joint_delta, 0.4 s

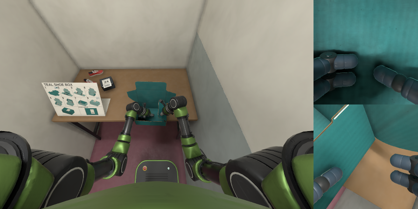R joints -15 2 115 23 -103 59, 534 -79 143, 60 -3 -80, 57 -69 45, 58, tips 0 -38 138, 12 37 138, -12 38 139. L joints -8 4 90 40 -80 89, 528 90 3, 21 -2 -98, -5 -100 1, 18, tips 0 18 127, 12 -17 130, -12 -18 128. Torso joints 665. Base. Head 0 57. Camera 101 0 857, 54 0 -84, 0 -100 0

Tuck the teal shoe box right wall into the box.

R580492443702641721502t500498500i500499499m500500499 L500499495501505496501t500500501i500501500m500500502 B500500500
